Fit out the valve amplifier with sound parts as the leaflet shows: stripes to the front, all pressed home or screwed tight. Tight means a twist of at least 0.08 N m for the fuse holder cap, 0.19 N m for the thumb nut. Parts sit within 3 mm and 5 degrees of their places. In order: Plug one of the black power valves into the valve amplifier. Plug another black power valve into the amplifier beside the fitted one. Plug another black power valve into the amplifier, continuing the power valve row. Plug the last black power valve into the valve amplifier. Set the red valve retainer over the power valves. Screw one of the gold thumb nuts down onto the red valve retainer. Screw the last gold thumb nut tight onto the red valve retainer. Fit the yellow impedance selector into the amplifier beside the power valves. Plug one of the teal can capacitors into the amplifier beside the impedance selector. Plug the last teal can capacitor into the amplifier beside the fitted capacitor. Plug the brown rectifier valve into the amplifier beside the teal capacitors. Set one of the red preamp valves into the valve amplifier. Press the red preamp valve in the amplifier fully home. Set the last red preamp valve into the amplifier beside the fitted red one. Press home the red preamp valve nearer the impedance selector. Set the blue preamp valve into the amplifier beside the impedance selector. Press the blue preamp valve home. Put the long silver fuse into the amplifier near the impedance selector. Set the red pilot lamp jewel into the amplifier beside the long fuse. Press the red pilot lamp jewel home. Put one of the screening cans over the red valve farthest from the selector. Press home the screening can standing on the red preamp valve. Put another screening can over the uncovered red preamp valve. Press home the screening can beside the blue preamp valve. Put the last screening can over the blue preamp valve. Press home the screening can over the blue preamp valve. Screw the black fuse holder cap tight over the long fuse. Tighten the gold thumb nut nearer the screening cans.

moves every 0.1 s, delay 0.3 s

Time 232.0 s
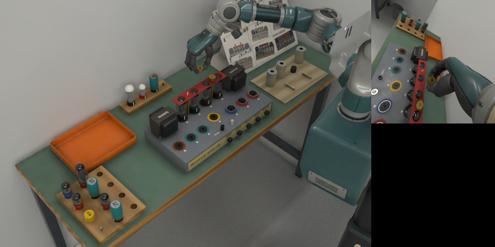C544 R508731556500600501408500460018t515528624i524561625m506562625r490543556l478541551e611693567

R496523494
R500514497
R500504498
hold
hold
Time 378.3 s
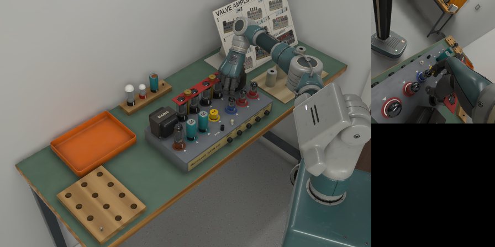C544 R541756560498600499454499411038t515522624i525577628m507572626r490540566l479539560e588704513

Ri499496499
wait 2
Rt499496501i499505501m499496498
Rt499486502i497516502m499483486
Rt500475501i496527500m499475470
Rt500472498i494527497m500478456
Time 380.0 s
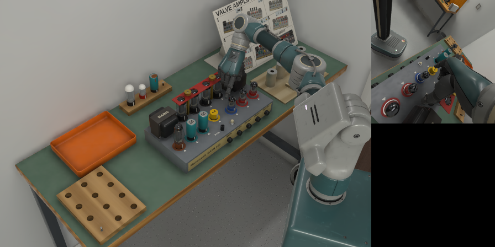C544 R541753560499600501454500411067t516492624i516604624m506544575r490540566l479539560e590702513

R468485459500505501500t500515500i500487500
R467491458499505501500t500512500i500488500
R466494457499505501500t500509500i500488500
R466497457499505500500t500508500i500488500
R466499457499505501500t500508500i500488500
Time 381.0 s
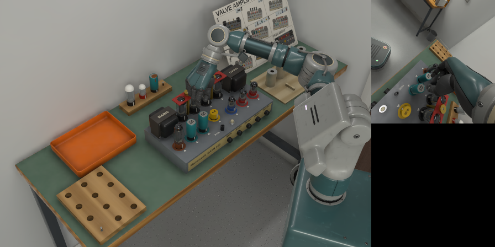C544 R512739524498600501442499418011t515528625i515565626m506544574r490540566l479539560e597700513

R467506458500505501500t500498500i500501500m500501500r500499500l500499500e478505502
R467507458500505501500t501504499i501496499m500500499l500500499
R467507458500505501500t501508498i501492498m500500497r500501498l500500498
R467509458500505500500t499497501i499503501m500500501r500500501l500500501
R467509458500505501500t500499501i500502501m500500501r500500501l501500501
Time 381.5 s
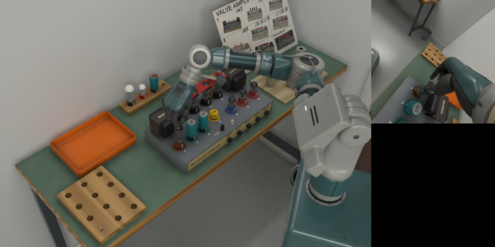C544 R492742499497600500434498425000t515536622i516556623m506544573r490540564l478539559e587702514

R467510458499505501500t499493503i499508503
R468511459499505501500t500497501i499504501m500500501e467504495
R468512459500505501500
R467512459500505501500t500499500
R467514459500505501500
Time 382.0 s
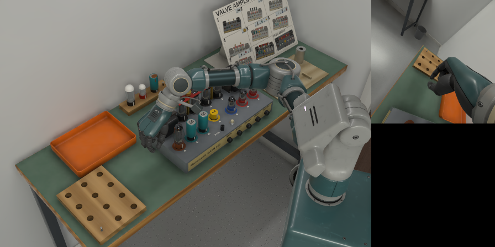C544 R474747477497600500427497431001t515535624i516558625m506544573r490540566l479539559e570706512

R468516460500505501500
R469517460500505501500
R469518460500505501500
R470521461500504501500e464510478
R470524462500504501500e464510475
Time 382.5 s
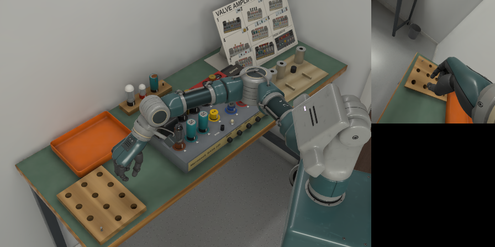C544 R456755455496600499421496438005t515532624i515561625m506544574r490540566l479539559e549710506

R473527466500504501500e471513476
R478530471500504501500e477517477
R488529483e486515484
R495523493
R500513498
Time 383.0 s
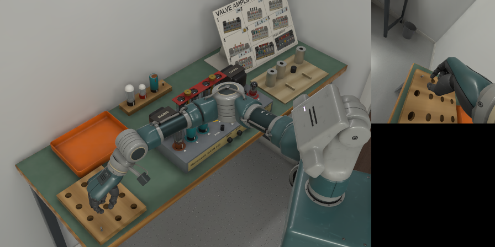C544 R441765436495600499417496444005t515532624i515561625m506544574r490540566l479539559e530715493

hold
hold
hold
hold
hold
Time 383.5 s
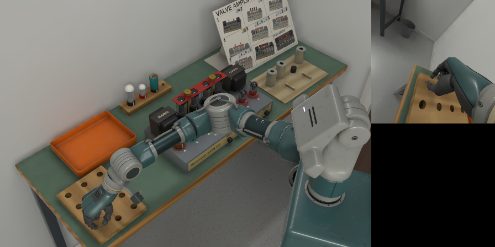C544 R436777430495600499416495446005t515532624i515561625m506544574r490540566l479539559e526720488

R501499500
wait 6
R500504499
R500509498500501500500
R500512498
R500510499
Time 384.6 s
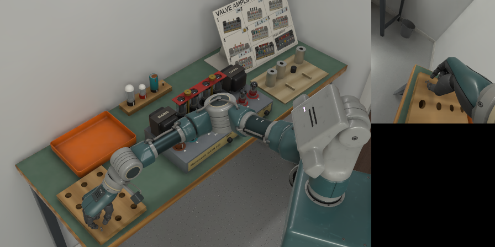C544 R436777430495600499416495446005t515532624i515561625m506544574r490540566l479539559e527720488

R501505499
R501501498
hold
hold
hold
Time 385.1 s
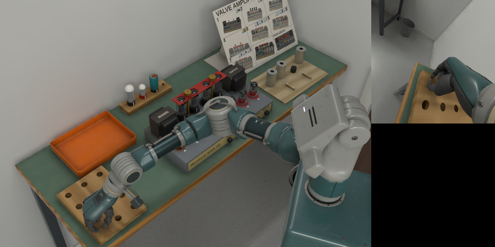C544 R436782430495600499415495447005t515532624i515561625m506544574r490540566l479539559e527723487

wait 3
Rt500505500i500496500
hold
Rt500505500i500496500
Rt500505500i500495500
Rt500504500
Rt500503500i500498500
Rt501504498i501496498m500500499
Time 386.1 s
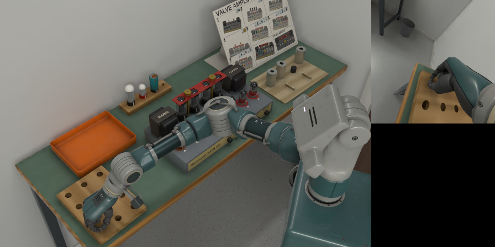C544 R436782430495600499415495447000t515537624i516557625m506544574r490540566l479539559e526723487

Rt501505498i501494498m500500497r500500497l500500498
Rt501507498i501493498
Rt501506499m500500497r500500497l500500497
Rt500505499i501495499m500500497r500500497
Rm500500497r500501498l500501498
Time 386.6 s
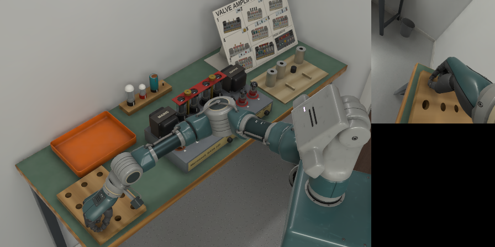C544 R436782430495600499415495447000t515538624i516555625m506544573r490540565l479539559e526723487

hold
R501498499i501494498
R501496499
R500493499
R500492499
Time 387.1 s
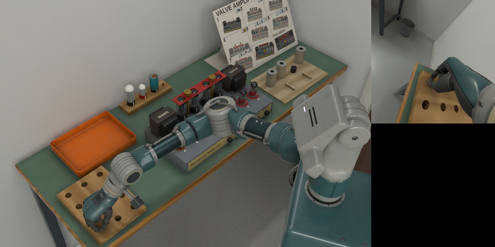C544 R436782430495600499415495447000t515538625i516555626m506544568r490541561l479540555e526723487

R501489500
R503484501
R510478508
R520474518
R529474528e528483526
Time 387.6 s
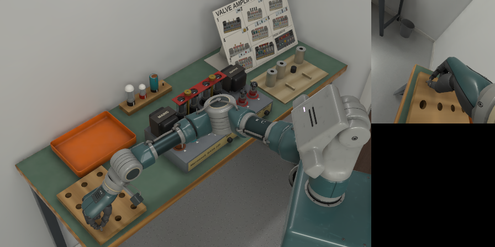C544 R436777430495600499415495447000t515538625i516555626m506544568r490541561l479540555e527721488

R535477533
R537481535
R537483535
R538486536
R538487536t501506498r499501499
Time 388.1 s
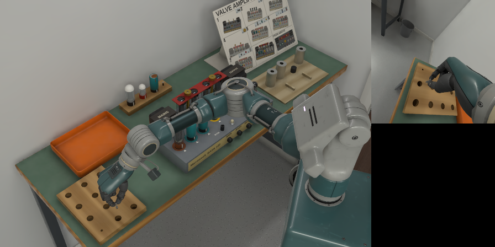C544 R449765444494600499415495447000t515538625i516555626m506544568r490541561l479540555e539714499

R538489536t501507498i501494498m500500499l500500499
R538489537r500501498
R539491537m500500498
R539492537r500500499
R538493537500499499500
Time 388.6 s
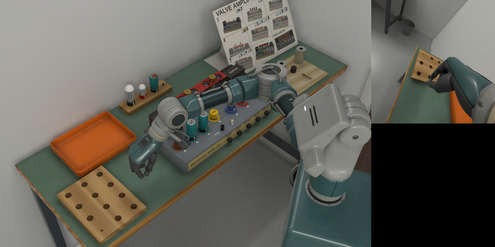C544 R469758464494600499415495447000t515538625i516555626m506544568r490542560l478540555e563709511

R538492537t501505498i500495498
R538494537m500500501r500500501
R539494537
R539496537
R539497538
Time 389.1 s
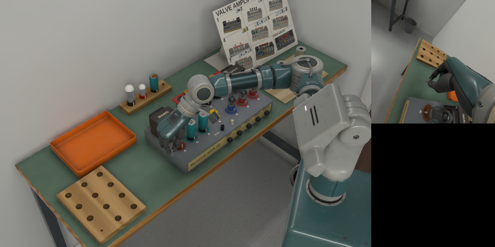C544 R487754484495600499416495447000t515539625i516555626m506544566r490542559l478540554e589704513

R538498538
R538499538
R539502537e525494491
R539505537e521497491
R536508535500500500500
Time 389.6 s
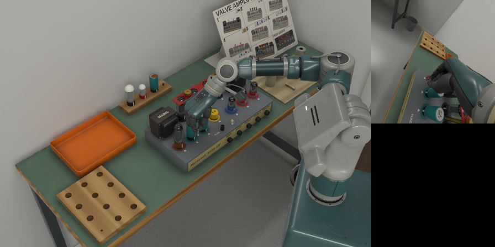C544 R510752507495600500416495447000t515538624i516555626m506544567r490542560l478540554e609696510

R532514530
R523518521
R511519510
R503515503
R501507499
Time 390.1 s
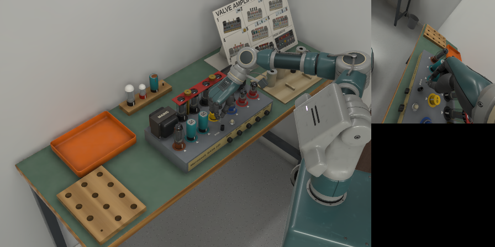C544 R529757527495600499416495447000t515538624i516555626m506544567r490542560l478540554e620694505

hold
hold
hold
R500499499
hold
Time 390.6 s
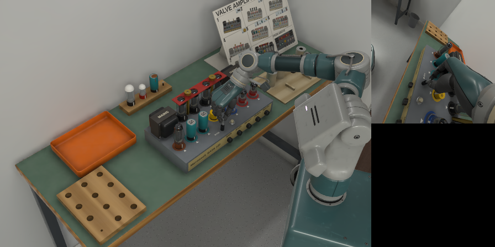C544 R531762528495600499416496446000t515538624i516555626m506544567r490542560l478540554e619694505

hold
R500499499500500501500
R500500499
R500501499
R500501498
R500501498
R501501499
hold
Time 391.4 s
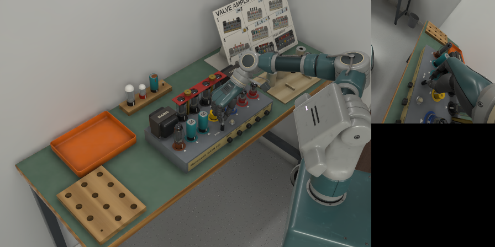C544 R530763529494600499416495446000t515538624i516555626m506544567r490542560l478540554e619694506

hold
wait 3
R500500498
R500501498
R500502498
R501504499
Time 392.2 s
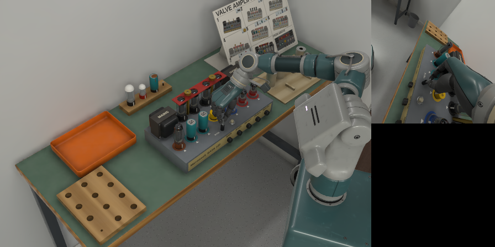C544 R531763529494600499416495447000t515538624i516555626m506544567r490542560l478540554e619694506

R501505499
R500505499
R500505499
R500505499
R500504498
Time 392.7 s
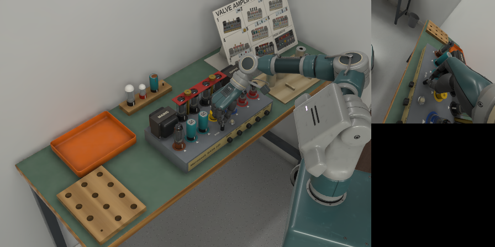C544 R531765528494600499416495446000t515538624i516555626m506544567r490542560l478540554e619694506

hold
R501500498
hold
hold
R500499499t500503499i501496499
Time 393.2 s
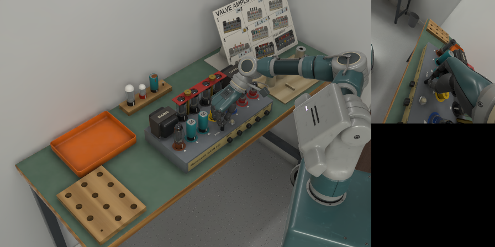C544 R530768528494600499416495447000t515538624i516555626m506544567r490542560l478540554e618694506

R500498499t500501500i500499500
Rt500499500i500501500
Rt500499500i500501500
R501493499t500498500i500502500
R501487499t500497500i499503500
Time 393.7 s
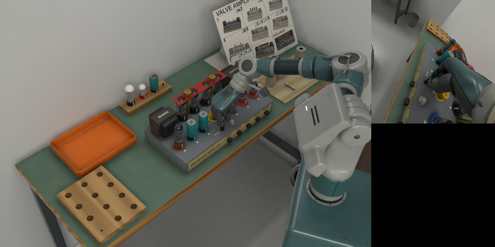C544 R530767529494600499416495447000t515538624i516556626m506544567r490542560l478540554e618694506

R500481498i499503500
R500477499i499503500m500500502r500500502l500500502
R500472499t500499500i500502500l501498503
R500469499m500501503
R500474499m500500502r500500502l501499503
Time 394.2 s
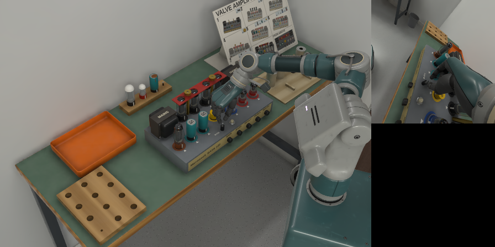C544 R530762528494600500416495446002t515534624i516559626m506544567r490542560l478540554e619694505

R501482498m500500502r500500502
R501491499m500500502r500500502
R500496499m500500502r500500502l500500501
Rm500500502r500499501
Rr500499501
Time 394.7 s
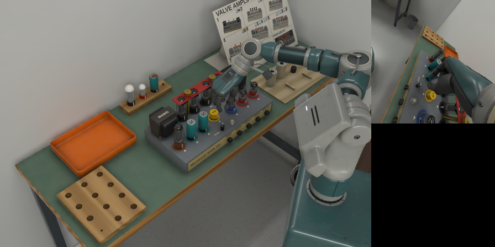C544 R530750528494600499416495447003t515534624i516560626m506544571r490542563l479539558e622693504

Rm500499501r500499501
Rm500499501
B499498500
B494492499
B488484498
B481476497
B476469495
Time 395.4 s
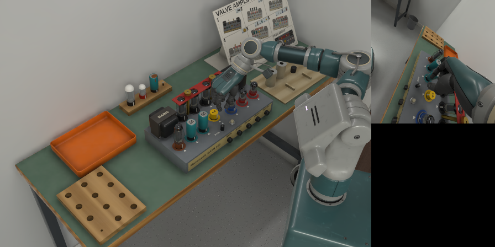C544 R530749528494600499416495447003t515534624i516560626m507543574r490540566l479539559e622693505

B472464495
B469460494
B467458495
B467457494
B467458494
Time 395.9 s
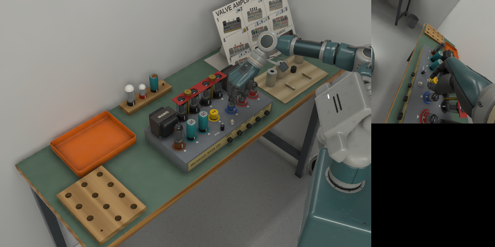C544 R544749537494600499415495448003t515534624i516560626m507543574r490540566l479539559e637693514

B469460494
B472464496
B476469496
B481476497
B487483498
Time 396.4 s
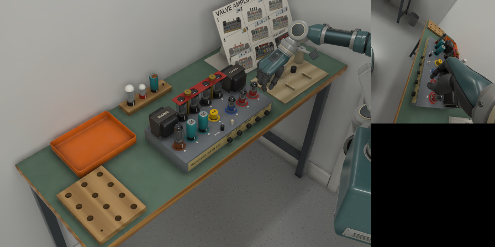C544 R574749556494600499414495450003t515534624i516560626m507543574r490540566l479539559e664693529

B494491499
hold
hold
hold
hold
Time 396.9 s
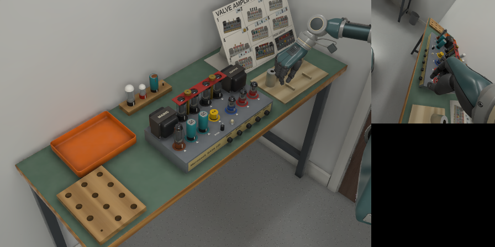C544 R588749565494600500413495450003t515534624i516560626m507543574r490540566l479539559e678693537

hold
hold
hold
hold
hold
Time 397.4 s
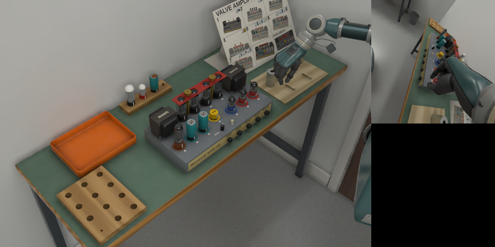C544 R588749565494600500413495450003t515534624i516560626m507543574r490540566l479539559e677693536

Rt500495501i500507501m499500504
Rt500481503i499522503m499503521
Rt500466501i505536501m498524542
Rt500461498i505536497m498556545
Rt500471496i506524496m501551530
Ri505512497m502537508
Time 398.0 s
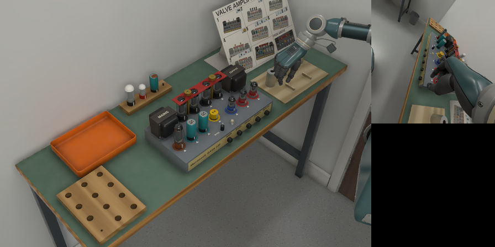C544 R588749565494600500413495450013t515528626i515568628m506543581r490540566l479539559e678693537

Rm502518500
hold
R501498499t500502501i500495501m500496500
R501492502500502500500t500508501i500489501m500489499
R502486506500505500500t500511502i500486501
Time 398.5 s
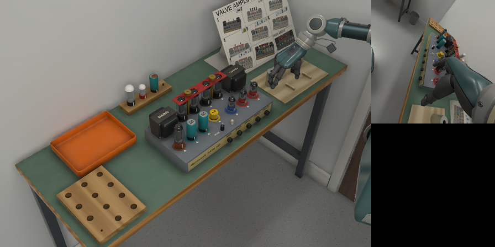C544 R588749565494600500413495450096t515489623i523605624m506599626r490540566l479539559e678693537

R503486511500508500500t500513501i500488500m500489500
R504489515500511500500i500489500m500487500
R505493521500514499500i500489500m500488501
R505497525500516499500t500503498i500489500m500488500
R505501526500518499500t500508499i500489500m500488500
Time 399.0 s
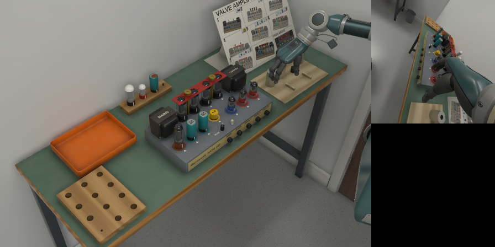C544 R588744568494600500410495456079t515499626i524591626m506593625r490540566l479539559e678692536

R506503525500518499500t500510500i500490500m500490500
R507504526501518499500t500512500i500495500m500495500
R506505526501518500500t500511500i500496500m500497500
R506507526501518500500t500499500
R506508526500517499500t500503499i500496499m500496499r500500499l500501499
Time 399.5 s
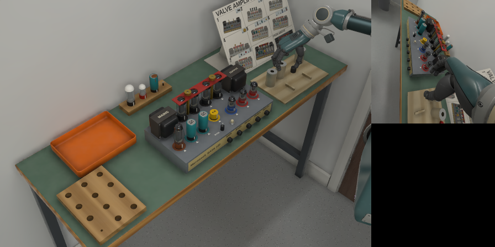C544 R591743580496600500402496482052t515508624i523576626m506575625r490540566l479539559e679691536

R506509526500517499500t500502500i500499500m501500500r500500501l500500501
R505510526500518499500t500506500i500501500l500500501
R506510526501518499500t500501500i500501500m500501500r500500501
R506510526501518499500t500504500i500498500m500498500r500500499l500500499
R506512526501518500500t500502500i500501500m499500500r500500499l501500500
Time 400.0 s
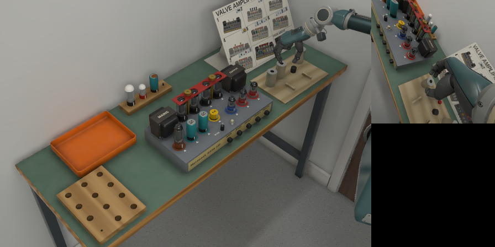C544 R594747595497600501401497515037t515517624i523569625m506570625r490540565l479539559e677691537

R506513526501518500500i500501500m500501500
R506514526500518499500
R506514526500518499500
R506516526501518499500
R506517526501518499500
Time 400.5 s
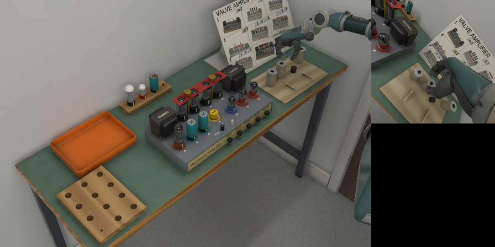C544 R597754610498600502412497547032t515522624i523570625m506570625r490540566l479539559e673692539

R506519525500517499500
R506521526500517499500
R506527525501517499500
R505531522501516499500
R503529514501511499500
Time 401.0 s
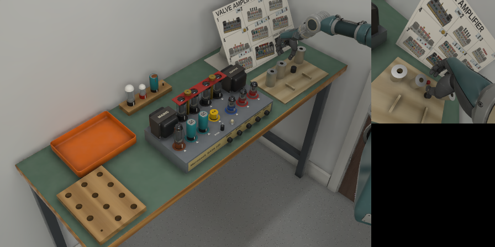C544 R600764627501600502435499576033t515523624i523571625m506571625r490540566l479539560e664698543

R502523505
R502512499501501500500
hold
R500499497
hold
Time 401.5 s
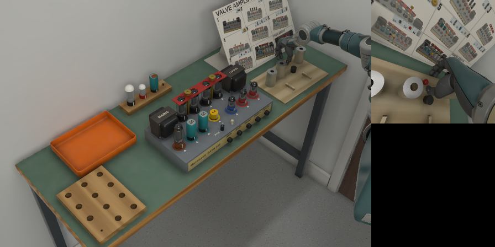C544 R602779637502600501453500588033t515523624i523571625m506571625r490540566l479539560e652706546

R499499498
hold
hold
hold
hold
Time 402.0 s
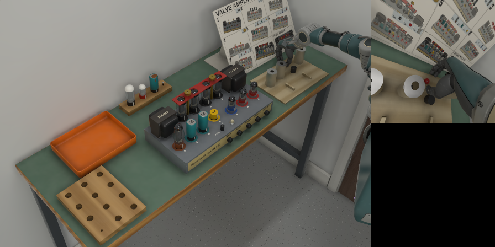C544 R602780637502600502454499589033t515523624i523571625m506571625r490540566l479539560e652707546

hold
hold
hold
R500498496
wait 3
R500504497t500505500i500496500m500495500
R500509496499500501500
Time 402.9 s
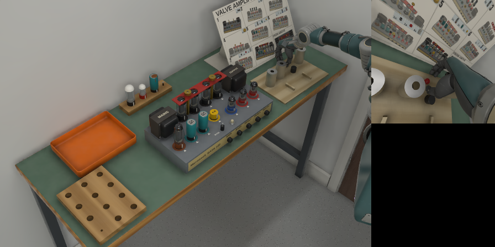C544 R602780637502600502454499589033t515523624i523571625m506571625r490540566l479539560e652706546

R500511496i500496500m500495500
R501510497t500504500i500495500m500495500
R501505498t500504500m500495500
R500501498t500504500i500495500m500495500
Rt500504500i500495500m500495500
